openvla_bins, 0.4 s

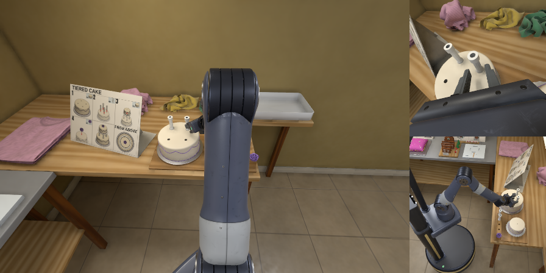R -64 -57 870, -51 0 86, 79 -41 46, 34. Base. Camera 693, 0 -75 -66

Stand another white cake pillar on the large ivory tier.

177 160 90 127 129 128 80 128 128 128
